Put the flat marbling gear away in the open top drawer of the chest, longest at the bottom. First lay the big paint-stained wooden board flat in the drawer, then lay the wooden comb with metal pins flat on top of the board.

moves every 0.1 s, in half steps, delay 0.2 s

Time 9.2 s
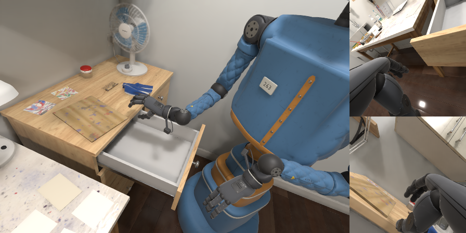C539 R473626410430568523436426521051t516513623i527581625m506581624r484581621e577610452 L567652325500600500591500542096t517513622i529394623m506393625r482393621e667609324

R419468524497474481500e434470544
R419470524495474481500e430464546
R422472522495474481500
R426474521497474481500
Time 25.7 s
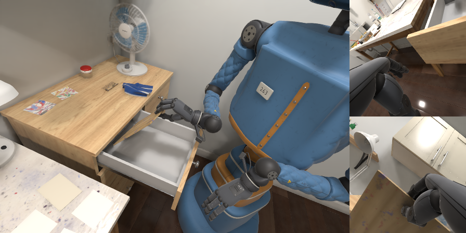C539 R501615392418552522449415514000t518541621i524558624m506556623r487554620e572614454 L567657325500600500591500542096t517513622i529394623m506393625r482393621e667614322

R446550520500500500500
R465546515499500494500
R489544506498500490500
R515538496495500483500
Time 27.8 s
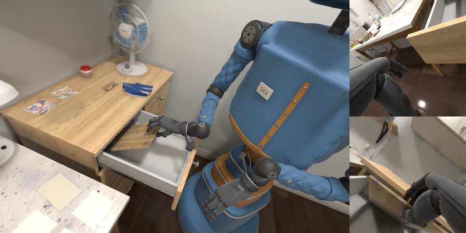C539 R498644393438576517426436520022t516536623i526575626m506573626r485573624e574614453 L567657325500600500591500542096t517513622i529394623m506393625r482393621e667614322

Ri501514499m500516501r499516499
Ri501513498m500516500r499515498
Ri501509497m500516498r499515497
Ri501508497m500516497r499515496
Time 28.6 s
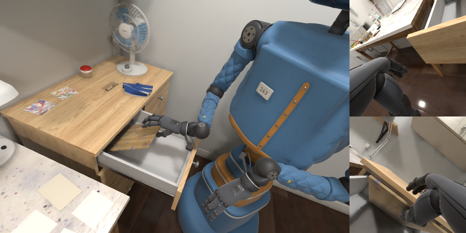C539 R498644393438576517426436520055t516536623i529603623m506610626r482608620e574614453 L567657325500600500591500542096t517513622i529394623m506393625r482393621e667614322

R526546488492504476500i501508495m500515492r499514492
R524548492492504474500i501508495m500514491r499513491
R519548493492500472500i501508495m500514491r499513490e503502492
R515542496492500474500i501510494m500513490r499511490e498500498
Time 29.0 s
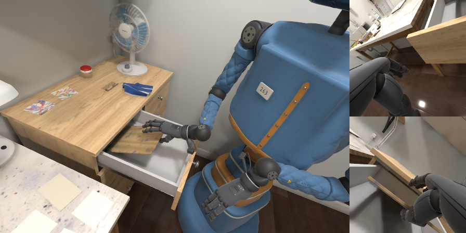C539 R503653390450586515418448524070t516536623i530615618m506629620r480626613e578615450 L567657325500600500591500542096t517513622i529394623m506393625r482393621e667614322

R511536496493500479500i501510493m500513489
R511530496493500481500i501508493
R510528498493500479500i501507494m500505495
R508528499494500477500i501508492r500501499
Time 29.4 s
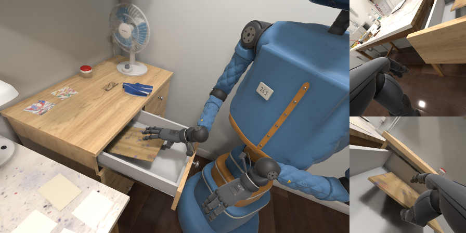C539 R507664389467594510410466527084t516536623i531627611m506646607r479641601e578616449 L567657325500600500591500542096t517513622i529394623m506393625r482393621e667614322

R507528497494500477500i501509491
R507520497493500481500i501508492
R509512497494500485500
R510504498496500489500e489498504
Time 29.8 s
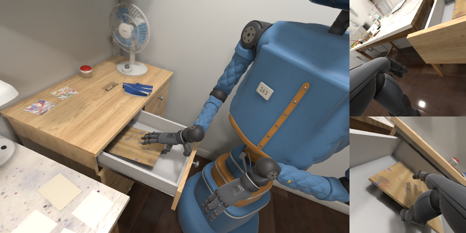C539 R509671388484599505406483528091t516536623i533636602m506651603r478642599e578616448 L567657325500600500591500542096t517513622i529394623m506393625r482393621e667614322

R512496498497500491500e487496506
R514484498e493498505
R515470496i500501499m500501499r500501499
R508450501502500502500r500502498
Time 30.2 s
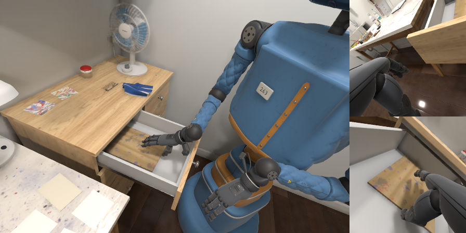C539 R512672387494600502404493529093t517537623i533641597m506651603r478642599e577615449 L567657325500600500591500542096t517513622i529394623m506393625r482393621e667614322

R498432510503500507500
R489418521502500510500
R482412526504500511500m500501500
R482424524504500511500e479492519
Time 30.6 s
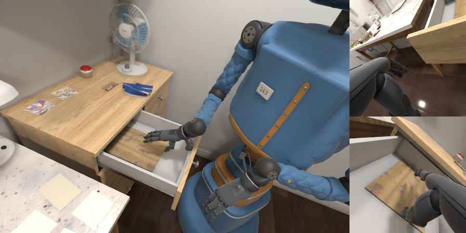C539 R513660388490599503405490529094t516537623i533642596m506652602r478644598e577615451 L567657325500600500591500542096t517513622i529394623m506393625r482393621e667614322

R487446518503500509500
R495472509
Rm500501499
hold
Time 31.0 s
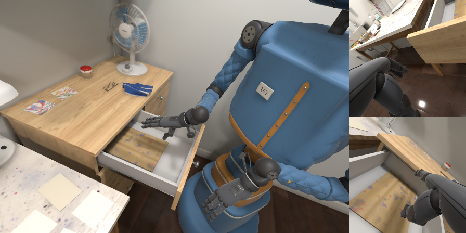C539 R509646393483598505406483528095t516537623i533642596m506653601r478644597e574614455 L567657325500600500591500542096t517513622i529394623m506393625r482393621e667614322

R500498500
Rm500501499
hold
Rt500499500i500499502m500499500
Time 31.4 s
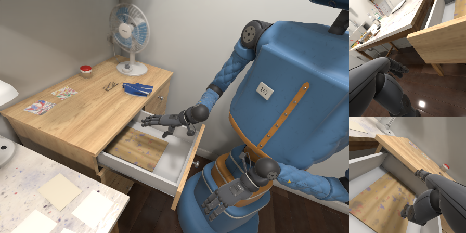C539 R509646393483599505406483528095t517537623i533642596m506654601r478644597e573614454 L567657325500600500591500542096t517513622i529394623m506393625r482393621e667614322

Rt500489502i499491510m500478518r501492508
Rt500476502i498482517m500429523r505455522
Rt501462499i497473521m500399493r508411506
Rt501464498i497473518m500416462r508409468
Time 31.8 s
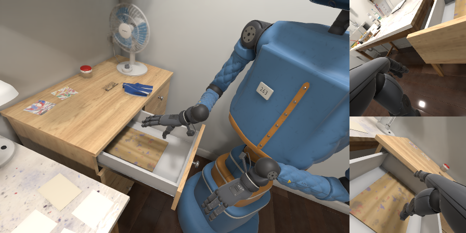C539 R509646393483599505406483528094t516530625i533638602m506643611r479640602e573614454 L567657325500600500591500542096t517513622i529394623m506393625r482393621e667614322

Rm500457452r504441451
Rt500487497i499488505m500489472
Rt500492497
Rt500495498m500499497r500499494
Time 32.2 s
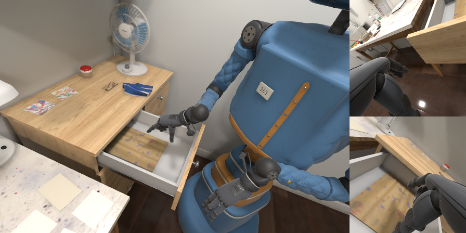C539 R509646393484599505406483528068t517493624i529609622m506545581r487541577e573614454 L567657325500600500591500542096t517513622i529394623m506393625r482393621e667614322

R499494504t500506501i499492502r500500496
R485478518502502502500t500513502i499486502
R468460536501502506500t500516498i499483498
R456444548501504508500t500513494i499488495
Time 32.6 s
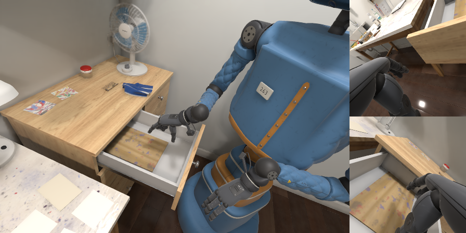C539 R508645393483598505406483528065t517491623i529601624m506544575r487540568e573614455 L567657325500600500591500542096t517513622i529394623m506393625r482393621e667614322

R449436557503506509500t500511488i499489488
R444434560503506509500t500512486i499489486e461480532
R439438563503506507500t500511490i499490490
R437450569502506502500t500511495i499490495
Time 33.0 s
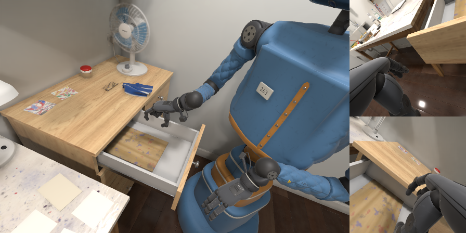C539 R497633404478597507408477531037t517510615i527582617m506544575r487540567e569612460 L567657325500600500591500542096t517513622i529394623m506393625r482393621e667614322

R432462570500506500500t500501500i500500499r500500499
R430476574498508498500t500510497i499490496m500500497r500500497
R427484576499508496500t500503500i500497500m500500499r500500499e469472532
R427488578497508495500t500503499m500500501r500500501e469470532
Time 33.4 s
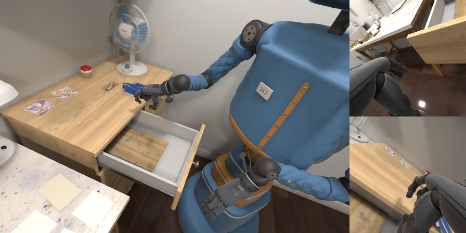C539 R481624421478597509410476536022t517520608i526573609m506544574r487540566e560605469 L567657325500600500591500542096t517513622i529394623m506393625r482393621e667614322

R427488578497508493500t500499500i500499501m500500501r500500501e470470526
R427488576497506493500t501507498i499491497m500500498r500500498
R427488576497506495500t500499500i500499500m500500501r500500501
R429490576497508495500t500499501i500503501m500500501r500500501
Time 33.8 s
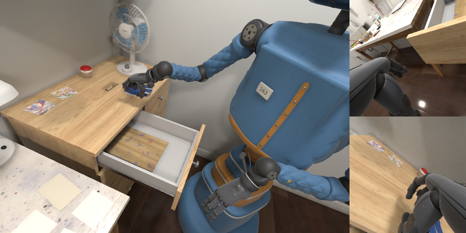C539 R466622436483598508411481541016t517523607i526568609m506544575r487540566e554600473 L567657325500600500591500542096t517513622i529394623m506393625r482393621e667614322

R429488576497508493500
R427490576497508493500
R430496574499508496500
R439514565498506498500
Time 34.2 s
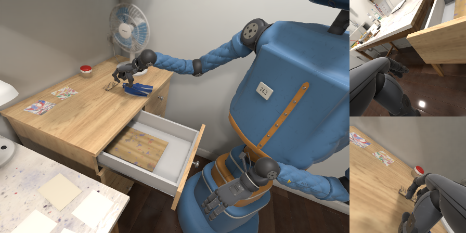C539 R448620455489599506413488547017t517524608i526569609m506544575r487540567e544592475 L567657325500600500591500542096t517513622i529394623m506393625r482393621e667614322

R449534555
R459554544500500500500
R466562535502500500500
R476556525
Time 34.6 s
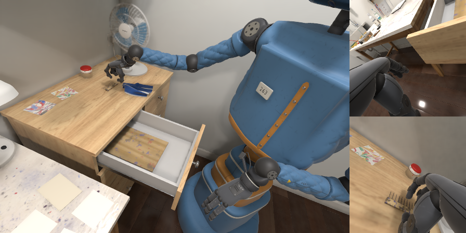C539 R436628468491600504414490550017t517523608i526569609m506544575r487540567e538587472 L567657325500600500591500542096t517513622i529394623m506393625r482393621e667614322

R485540518
R495520507
R500504500
hold
